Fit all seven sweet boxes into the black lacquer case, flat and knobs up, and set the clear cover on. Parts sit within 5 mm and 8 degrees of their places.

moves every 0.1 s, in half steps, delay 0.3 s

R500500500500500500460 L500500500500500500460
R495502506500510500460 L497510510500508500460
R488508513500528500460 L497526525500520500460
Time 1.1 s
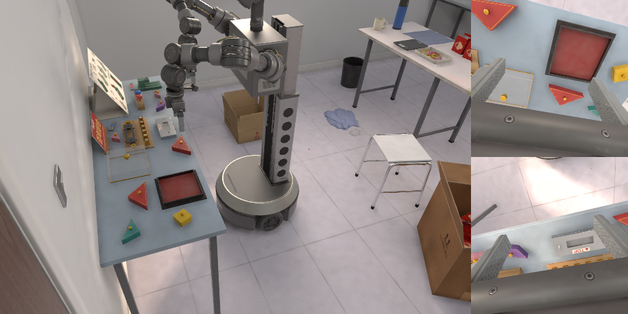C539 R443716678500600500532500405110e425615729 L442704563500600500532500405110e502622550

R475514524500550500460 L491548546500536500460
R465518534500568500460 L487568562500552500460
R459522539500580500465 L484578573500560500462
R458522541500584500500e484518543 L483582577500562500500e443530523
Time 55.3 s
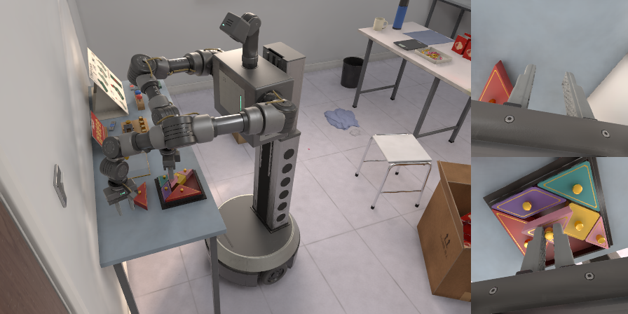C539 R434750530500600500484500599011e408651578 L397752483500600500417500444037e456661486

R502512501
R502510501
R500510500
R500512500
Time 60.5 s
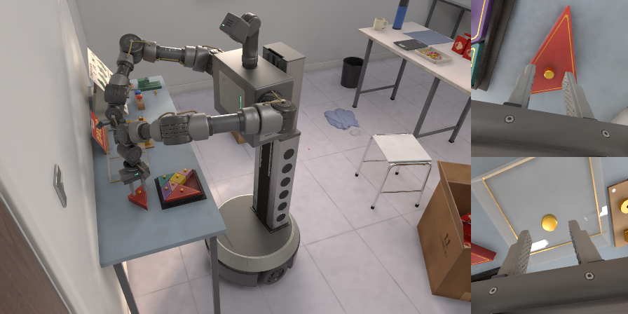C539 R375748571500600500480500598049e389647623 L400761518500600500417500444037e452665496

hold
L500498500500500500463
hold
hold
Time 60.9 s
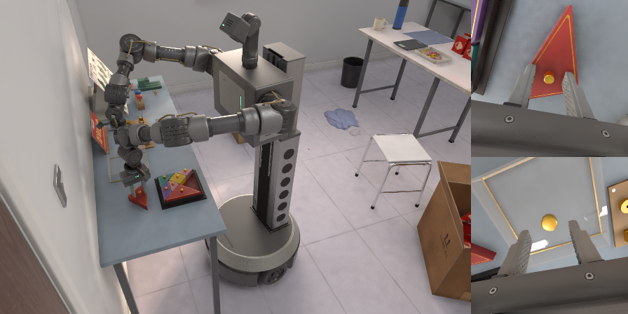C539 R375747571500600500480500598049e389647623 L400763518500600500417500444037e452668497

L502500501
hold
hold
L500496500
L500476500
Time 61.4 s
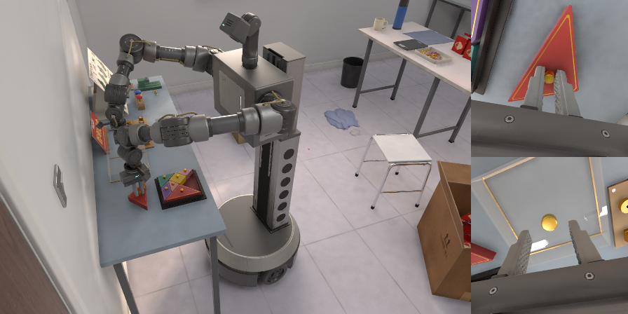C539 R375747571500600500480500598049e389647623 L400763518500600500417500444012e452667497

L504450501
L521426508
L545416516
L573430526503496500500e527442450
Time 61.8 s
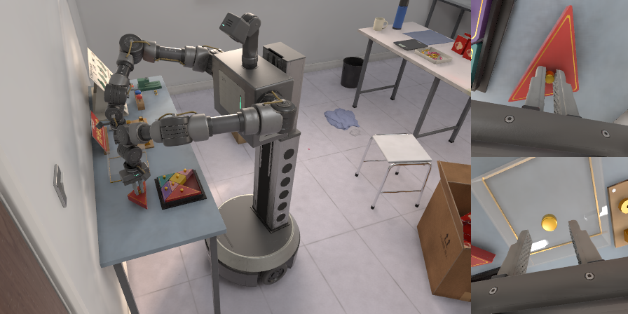C539 R375748571500600500480500598049e389647623 L400760518500600500417500444012e452666497

L597456534501494498500
L608480539501494498500
L611492542501494498500e520474470
L612500543501494498500e515472483
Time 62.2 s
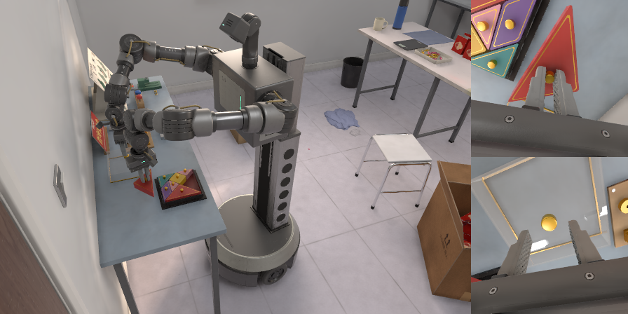C539 R375747571500600500480500598049e389647623 L411746522499600500418500442012e456655489

L614502541501494498500e509484491
L609510540501494498500
L600514536501494498500
L573524526
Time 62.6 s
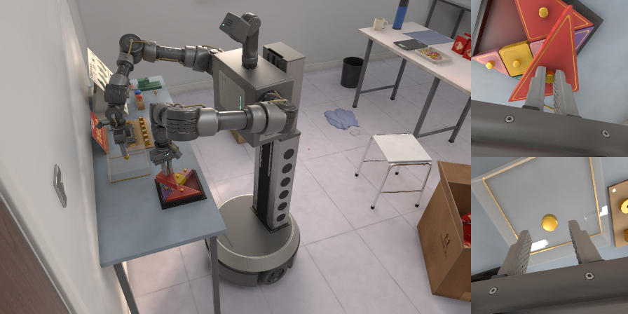C539 R375748571500600500480500598049e389647623 L433744530499600500421500439012e460649482

L547528517500496497500
L521520508
hold
L502500501
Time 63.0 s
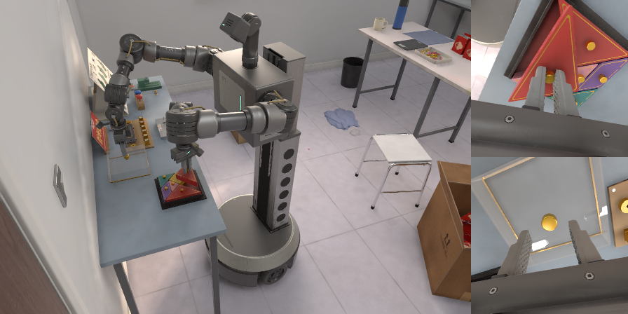C539 R375747571500600500480500598049e389647623 L451748536500600501423500437012e459652482

hold
hold
L501502498
L501506498
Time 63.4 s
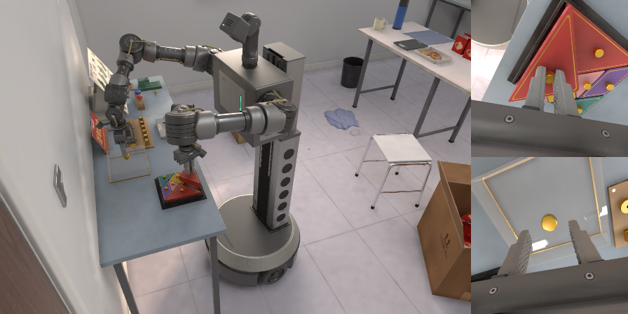C539 R375747571500600500480500598049e389647623 L453749537500600500423501436012e459654483

L504510498
L503510500
L503510500
L501510498499500502500
L501512498
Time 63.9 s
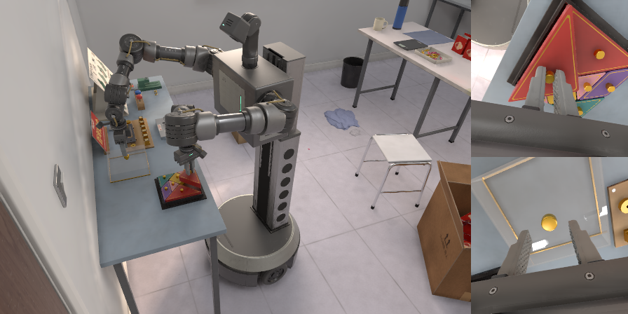C539 R375747571500600500480500598049e389647623 L453751537501600500423501436012e458655483

L500512500
L500512500
L500510500
L502510501
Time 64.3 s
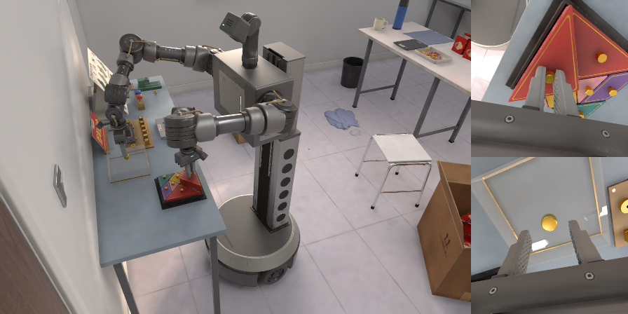C539 R375747571500600500480500598049e389647623 L453753537500600500423500436012e458657483

L502510501
L500512500
L500512500
L500510500
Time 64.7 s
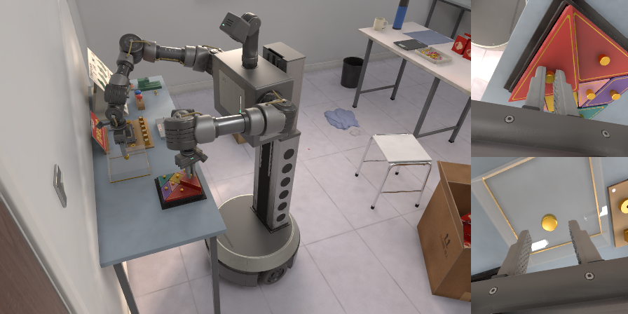C539 R375747571500600500480500598049e389647623 L453755537500600500423500436012e458659483

L501510498
L501510498
L500512500
L500510500
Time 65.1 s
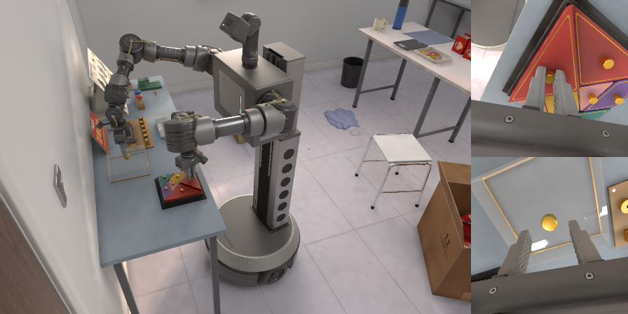C539 R375747571500600500480500598049e389647623 L453758537500600500423500436012e457661483

L502508501
L502504501
hold
hold
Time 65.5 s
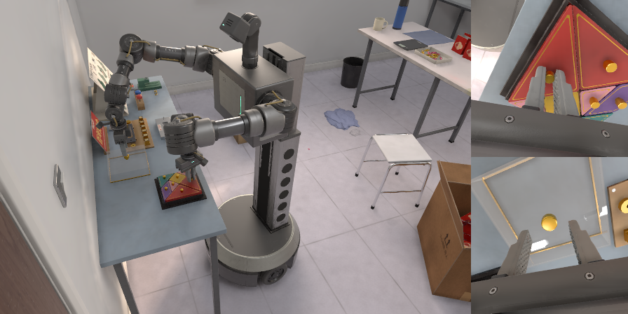C539 R375747571500600500480500598049e389647623 L453760537500600500423500436012e457664483

R500514500 L500500500500500500512
R500528500
R500536500
R500534500
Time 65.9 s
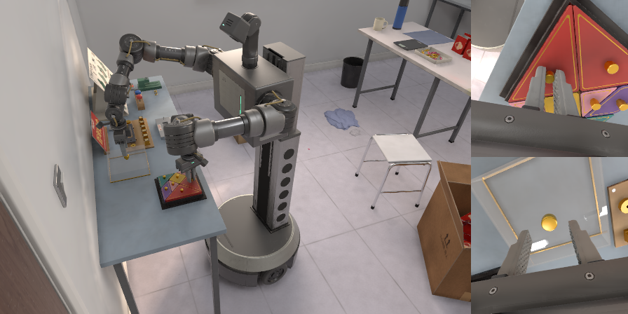C539 R375747571500600500480500598049e389647623 L453761537500600500423500436012e457664483

R500526500
R502520501
R500510500
R500504500
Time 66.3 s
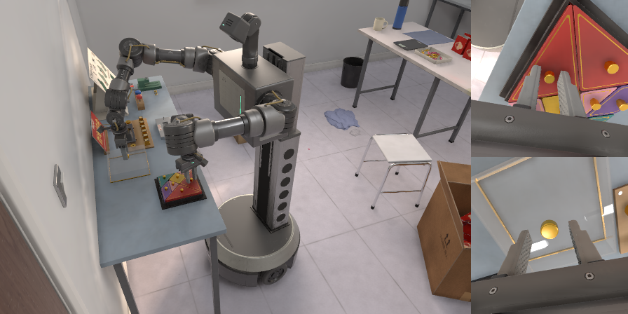C539 R375754571500600501480500598049e388652622 L453761537500600500423500436024e457664483

hold
R503500500500500500460
R503500500500500500460
R500500500500500500460
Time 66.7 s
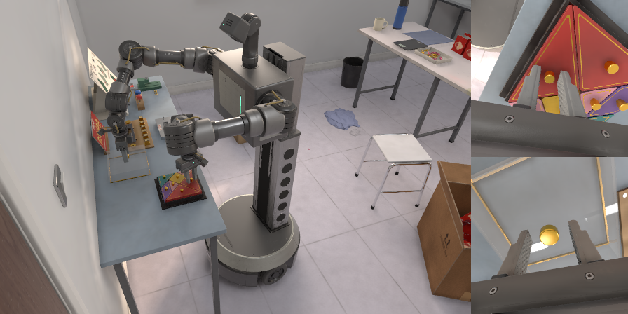C539 R375757571500600501480500598049e388654621 L453761537500600500423500436024e457664483

hold
hold
R500500500500500500460
R500500500500500500473
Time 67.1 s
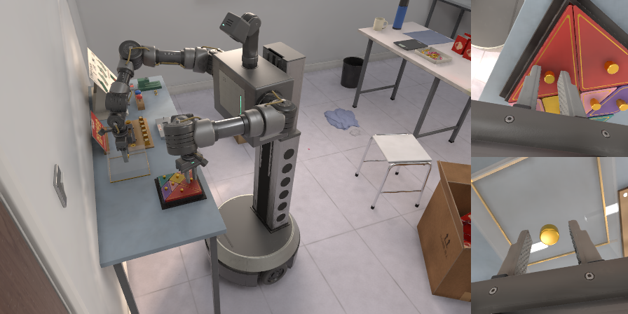C539 R375757571500600500480500598049e388654621 L453761537500600500423500436024e457664483

hold
R500496500 L500496500500500500513
R500476500 L502478497e504474495
R504452498 L508458486e512456484
R517424490 L520452453e531454451
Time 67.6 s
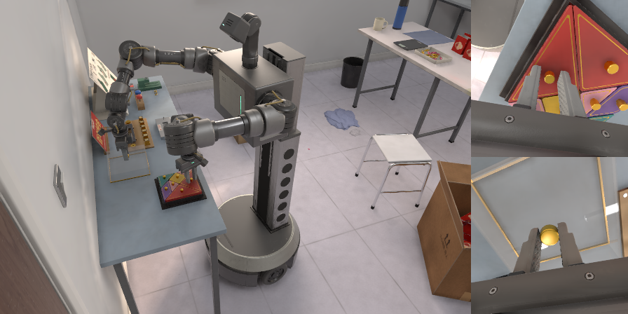C539 R375757571500600501480499598023e388654621 L453761537500600500423500436024e457664483

R537410480 L536460417e554462413
R562424463500500500500 L544476396e569476399
R584450450 L547490388e581488393
R595474445 L544496389e589494399
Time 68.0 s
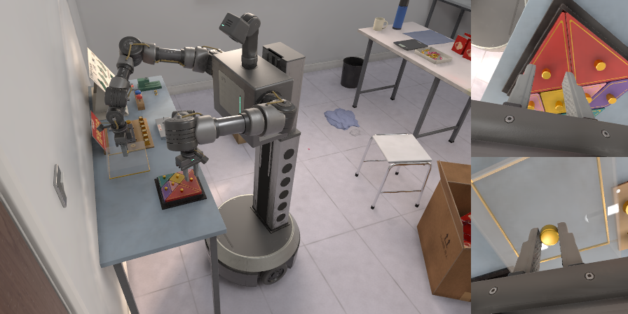C539 R376749570500600500480500598023e389648622 L455754533500600500423500436037e460657479

R597488445500498500500 L545500391e597498405
R597496445 L545500391e606500409
R601498443 L545500391500500500500e613502419
R601498443 L544500393
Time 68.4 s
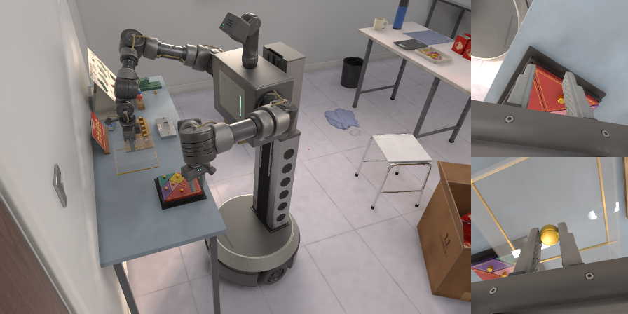C539 R391737561500600500480500598023e392640616 L464751511499600500423500436037e476654458

R601500443498498499500 L540502401
R599500443 L532502422
R597504445 L523504445
R593510447 L513502472
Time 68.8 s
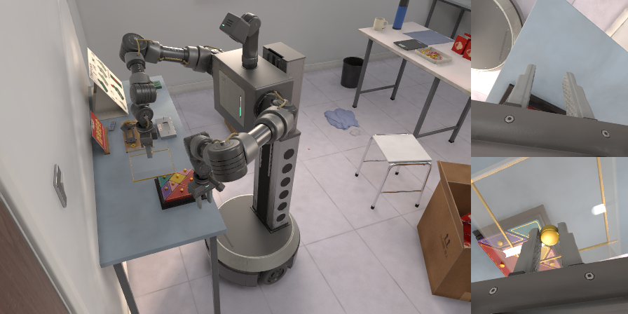C539 R411737550499600500480500598023e397640603 L472751489500600501423500436037e499655441

R584516453500498500500
R560524465 L500500500
R534528480
R515520493
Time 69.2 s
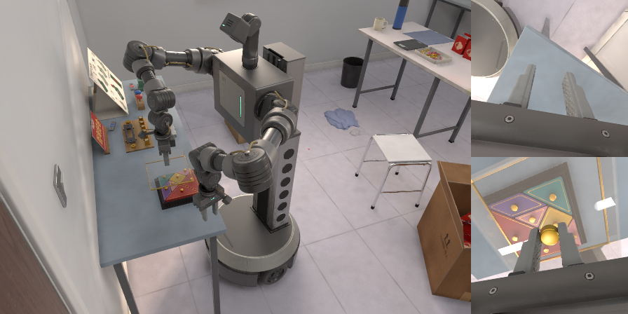C539 R431738538500600500479500598023e405642587 L477752476499600501423500436037e513656435

hold
hold
R500498500
hold
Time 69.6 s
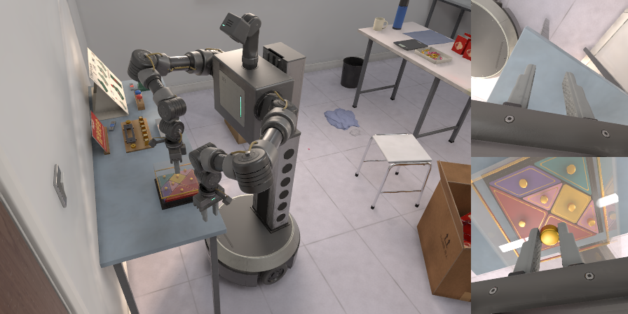C539 R440743533500600500478500598023e410646578 L477752476500600500423500436037e513656435

R500502500
R499506502
R499508502501500498500e502500497
R500510500
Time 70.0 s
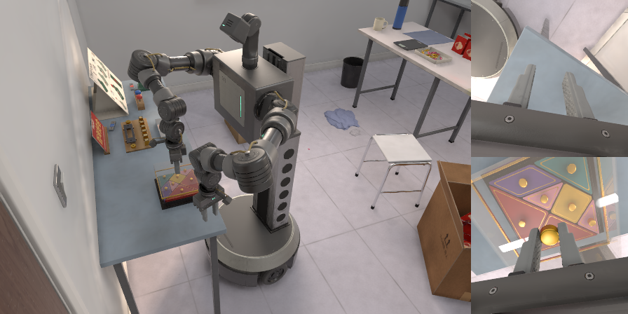C539 R440743533500600500478500598023e409647578 L477752476500600500423500436037e513656435

R500510500
R500510500
R500510500
R500510500
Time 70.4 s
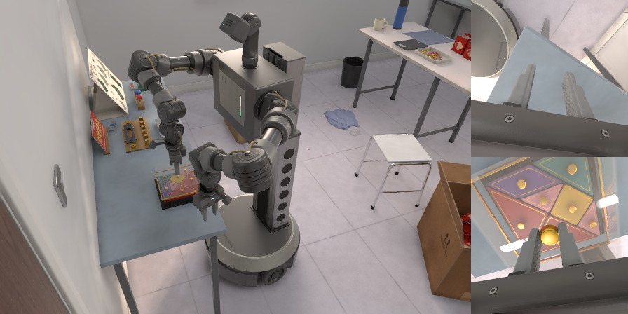C539 R440745533501600500478500598023e410647578 L477752476500600500423500436037e513656435

R500510500
R500510500
R500510503
R500510503
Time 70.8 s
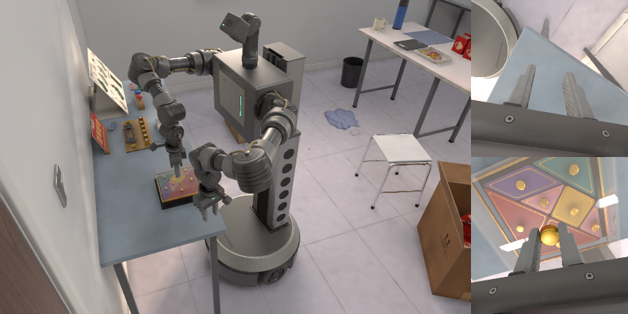C539 R440748533500600500478500598023e410649577 L477752476500600500423500436037e513656435

R500510500
R500510500
R500510500
R502510501
